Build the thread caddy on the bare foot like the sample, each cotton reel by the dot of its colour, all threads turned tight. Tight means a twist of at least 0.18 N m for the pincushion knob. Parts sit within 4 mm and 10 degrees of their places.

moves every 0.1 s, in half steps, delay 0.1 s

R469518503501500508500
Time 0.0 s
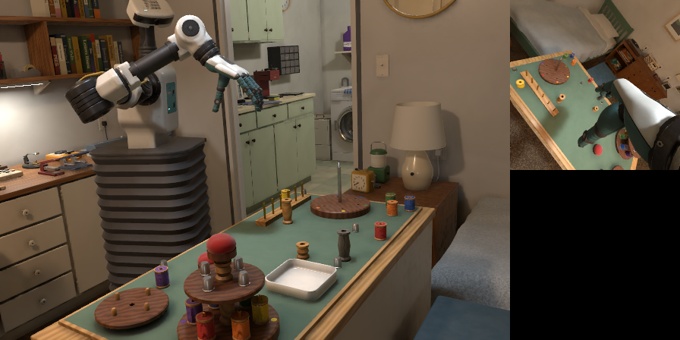C514 R486535555500600500598500480096t515488623i521606624m504606625r487607622l472604602e387525552

R467518501m500498500
Ri498500500m500481499r500489501l500498501
Ri496500500m500456485r500458494l502476507
Ri495500500m502444462r502436467l506446496
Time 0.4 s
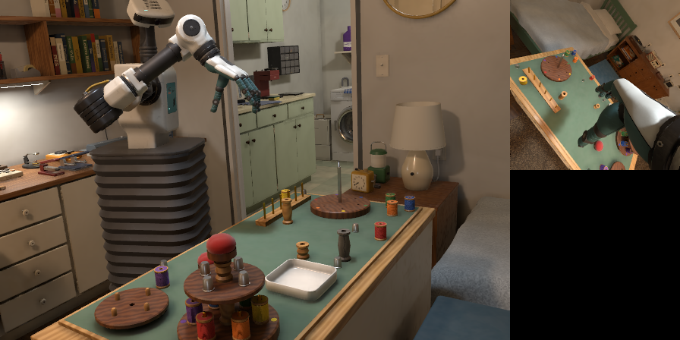C514 R485535555496600500598504480093t515488623i519606624m504586623r487592623l472599605e391532552

Rm502457456r503447447l507438468
Ri498500500m502480467r502475452l504460454
Rm501495486
Rm500499493l501500485
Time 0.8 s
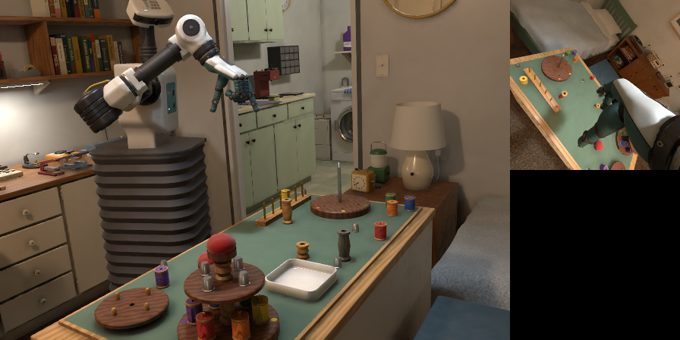C514 R484535555496600500598504480071t515488623i516605624m506543579r490540569l478539566e392532552

Rm500500495r500500498l501500497
R477506496500498497500l501500498e517516504
R477492496e514506502
R474472497500500497500l500500498e513488503
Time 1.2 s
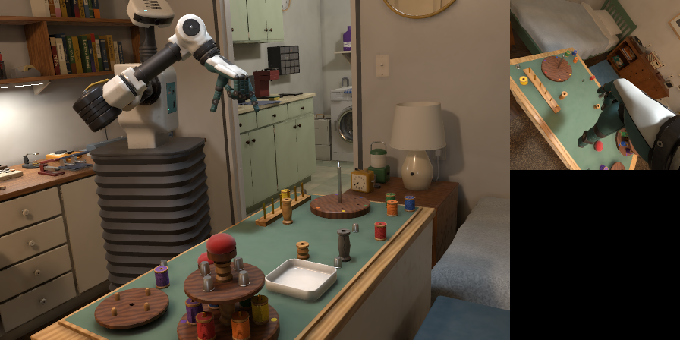C514 R484534555497600500598503480072t515488623i516605624m506543574r490540567l479539562e390530552

R471452497501500496500l500500498e522484505
R467452496500500500500e539498506
R465470495500500506500e539506506
R463508513511502515500e519490505
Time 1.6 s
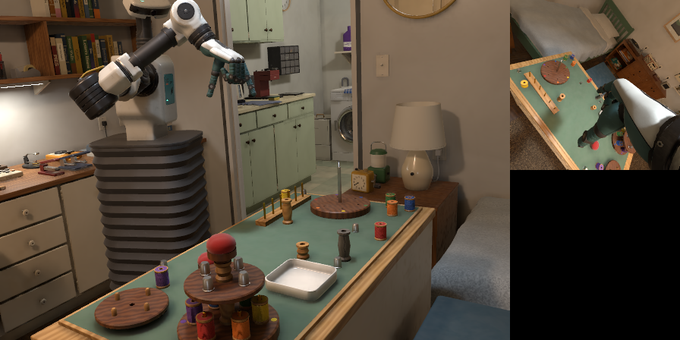C514 R482523556497600500598503480072t515488623i516605624m506543574r490540567l478539560e390522552

R477478494499500504500e549512510
R472490508505500507500e528498507
R483448480494500495500e549506510
R478456479e526484506
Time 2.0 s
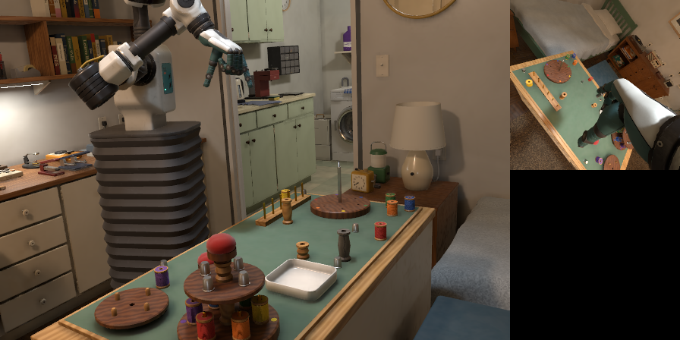C514 R481518557492600502598508480072t515488623i516605624m506543574r490540567l478539560e390514553

R481448479e536490507
R478474492e515476504
R478486495e503472503
R478500495e509492502
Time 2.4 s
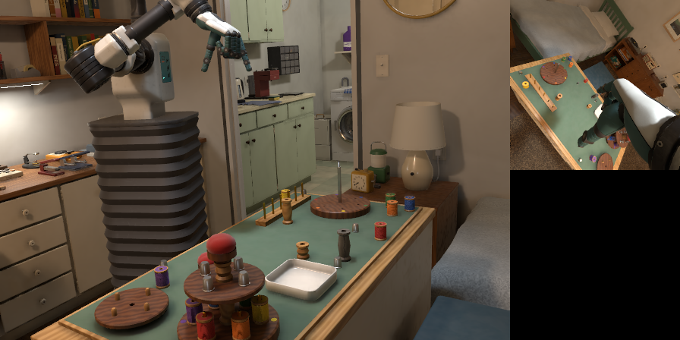C514 R481507554495600499598505479072t515488623i516606624m506543574r490540567l478539560e388502553

Re516520503
hold
hold
hold
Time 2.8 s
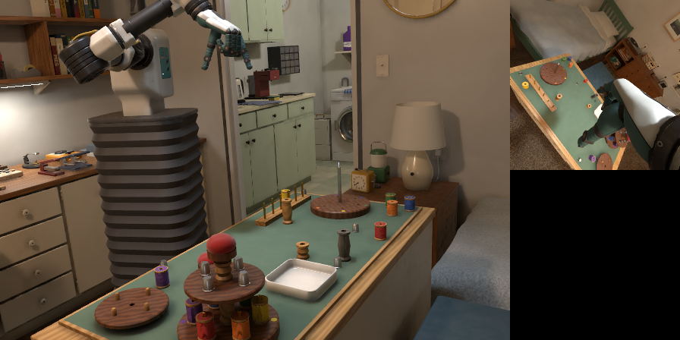C514 R482508554495600499598505479072t515488623i516605624m506543574r490540567l478539560e387500553

hold
E507505
E526516
E546528
E553533
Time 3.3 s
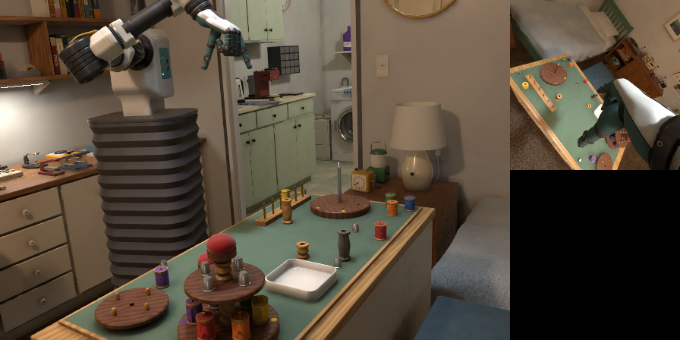C514 R481507554495600499598505479072t515488623i516605624m506543574r490540567l478539560e387500553

E541525
hold
hold
hold
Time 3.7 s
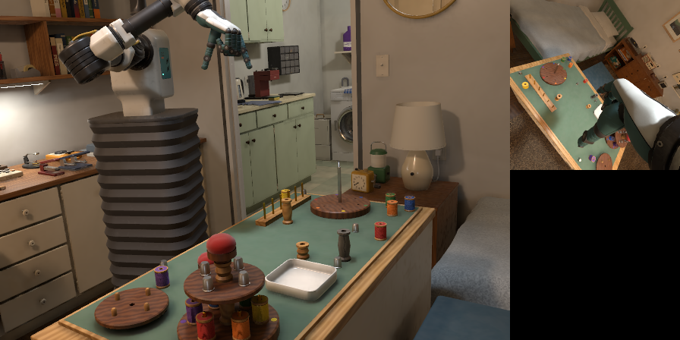C514 R481507554495600499598505479072t515488623i516605624m506543574r490540567l478539560e387500553

hold
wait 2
R480518497500504497500t500505501i499495501
R484526499500508497500t500512501i499489501
R492548503500514497500t500512501i500488501
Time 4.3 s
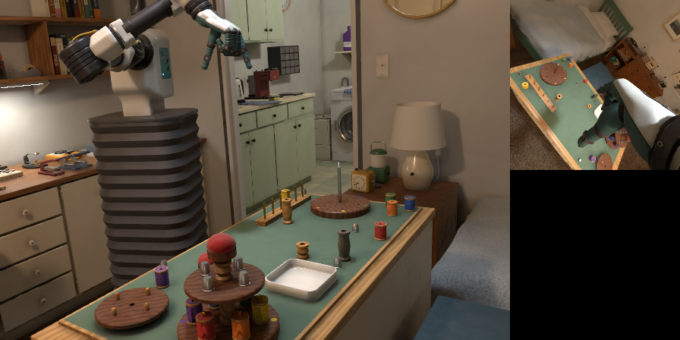C514 R482508555495600499597504478067t515490624i515602625m506543574r490540567l478539560e387500553

R500572507500518497500t500513500i500487500
R511600511499524496500t500512500i500487500
R520612513500528493500t500513500i500487500
R524618515498532491500t500514500i500487500
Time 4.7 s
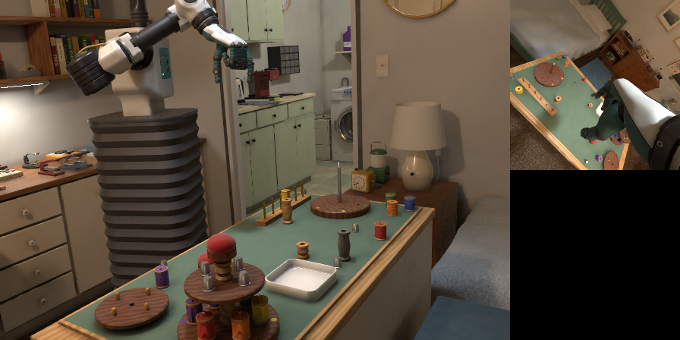C514 R487521557498600500594502465043t515507624i515585625m506543574r490540567l478539560e393518556

R527618515500532493500t500512500i500488500
R529618518501532494500t500510500i500488500
R532616518500530497500t500509500i500488500
R528618517499524498500t500509500i500489500
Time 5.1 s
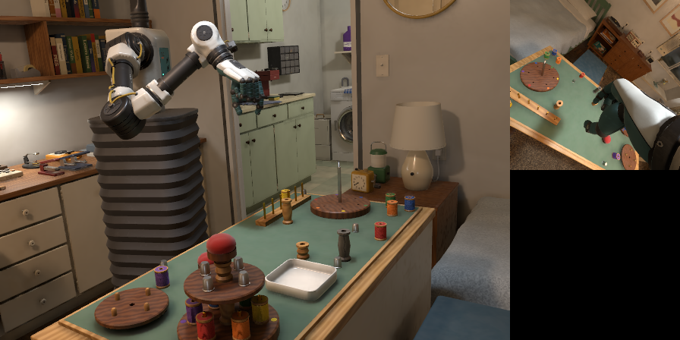C514 R495543561502600501584498446021t515521624i515571625m506543574r490540567l478539560e408550577

R523620513499518498500t500510500i500495500
R515624506499512498500t500500499
R511626501499510498500t501510497i502488497m500500499r500501498l501500498
R509626498499506498500t500503500i500498500m500500501r500500499l501500499
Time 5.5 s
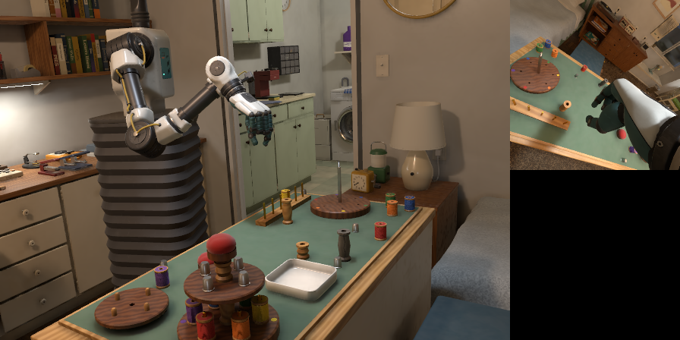C514 R500566565503600500577498436010t515528624i515564625m506543574r490540567l478539560e410563595

R506624498499506498500t500510498i501491497m500500499r500500499
R503612498t502519494i503484493m500500497r500500497l500500498
R500596497t499500500i500499500m500501500r500500501l500500501
R500570497t500504499i500497499m500500499r500501499l500500499
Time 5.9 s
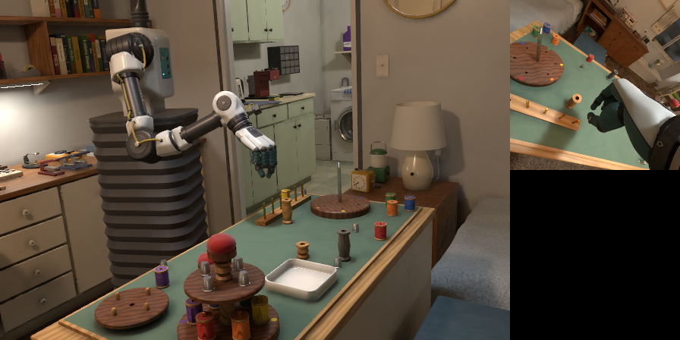C514 R502588565503600500575497434000t516540621i518551622m506543572r490540564l479539558e407568604

R498550497t499492503i498510504m500500502r500500502l500500502
R498524497l500500501
Rm500500502
R498502497
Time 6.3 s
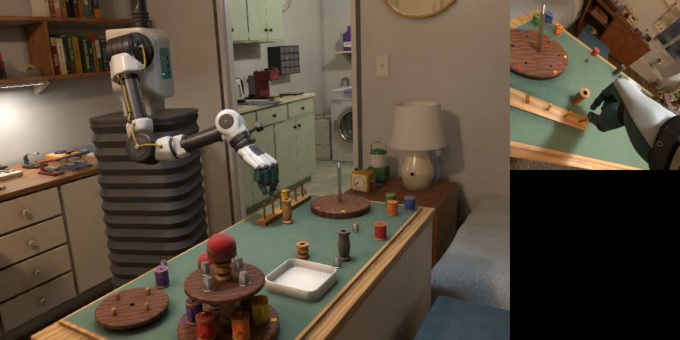C514 R502597565503600500575497434003t515534624i516560626m506544574r490540566l478539560e406569606

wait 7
R495502496
R494504495
R494504495
hold
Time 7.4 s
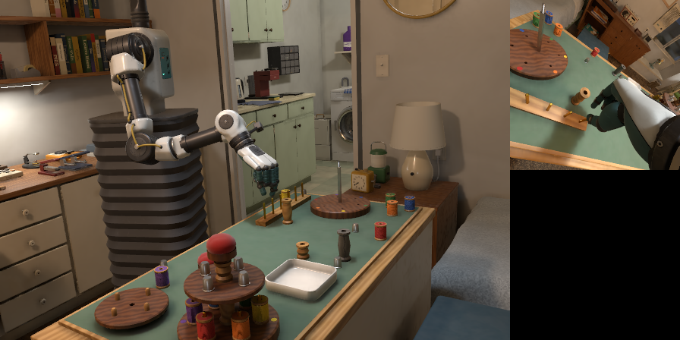C514 R502597565504600500575497434005t515532624i516561626m506544575r490540566l478539560e406569605

hold
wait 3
R486516495502500503500
R481528495502500506500
R481540495
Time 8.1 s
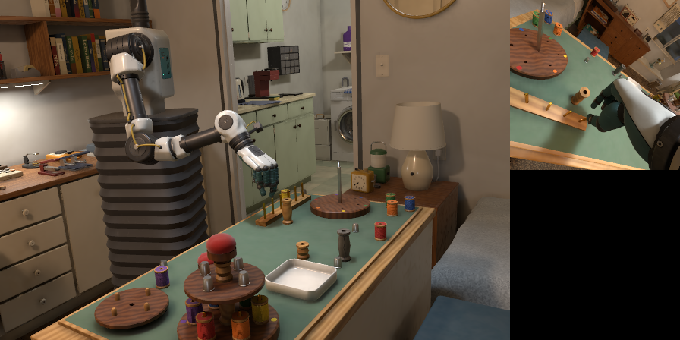C514 R501598565502600500575498434005t515532624i516561626m506544575r490540566l478539560e405569605

R488540497500502503500
R492538496
R496530498
R496520498
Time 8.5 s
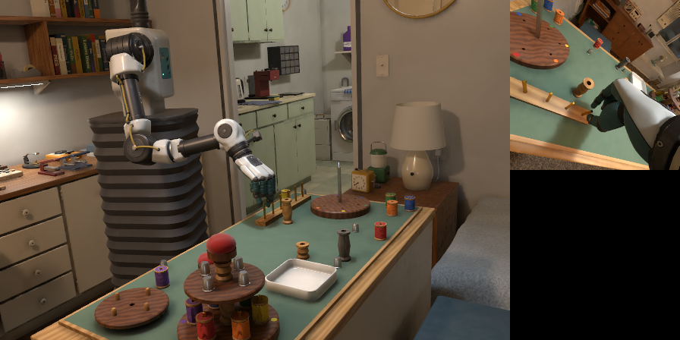C514 R499605564500600500574500433005t515532624i516561626m506544575r490540566l478539560e404570607

hold
hold
Rt500506500i500493500
hold
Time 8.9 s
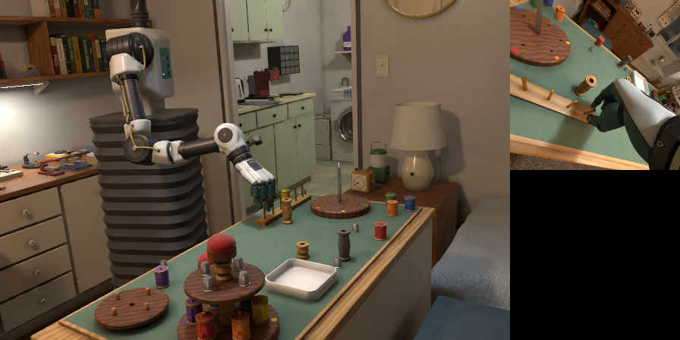C514 R499607565500600500574500433005t515532624i516561626m506544575r490540566l478539560e404570607

Rt500506500i501492499
Rt500505500i501494499
Rt500503499m500500499
Rt501504498i501495498m500500498r500500498l501500498
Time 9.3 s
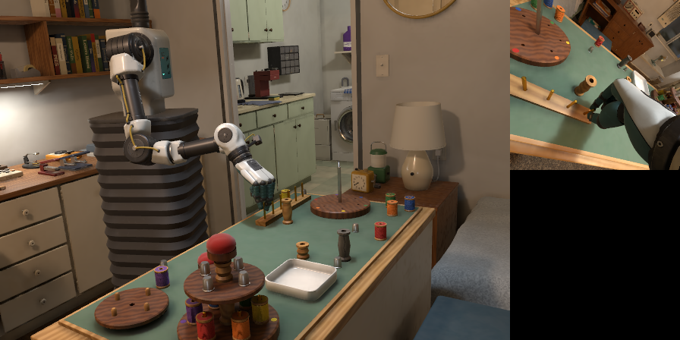C514 R499607564500600500574500433000t515537625i516555626m506544575r490540566l478539560e404570607

Rm500500497
Rm500500497r500500497l501500497
Rm500500497r500501498l500501498
hold
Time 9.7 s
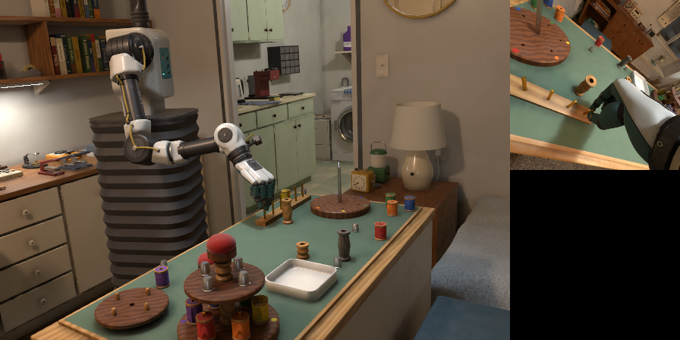C514 R499607564500600500574500433000t515537624i516554626m506544570r490540563l479539557e404570607

hold
R498494497
R498486497
R498478497
R499474498
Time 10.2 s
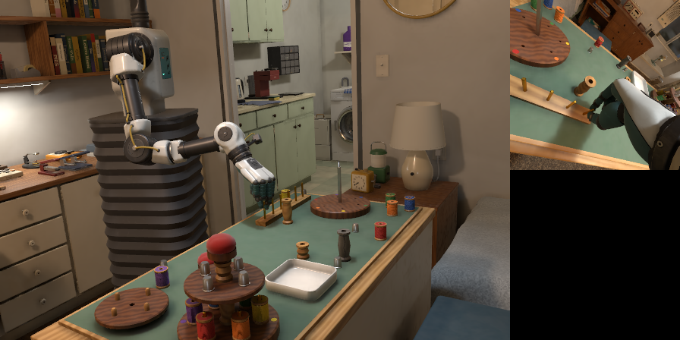C514 R499605564500600500574500433000t515537624i516554626m506544570r490541563l479540556e404570606

R504464502500504500500
R512454506500508500500
R521438511500514500500
R529430518501518502500
